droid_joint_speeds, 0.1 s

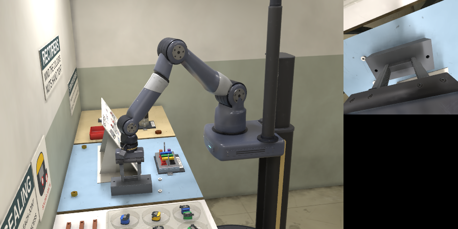R joints -21 58 79 0 42 -67, 529 185 61, 0 1 -100, 100 -3 0, 55. Torso joints 581. Base. Camera 560 1570 771, -14 -94 -31, -99 15 -2

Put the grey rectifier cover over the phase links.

[-0.13, -0.33, 0.37, -0.01, -0.05, 0.65, 0.59, -0.001, 0.000, 0.000, 0.00]
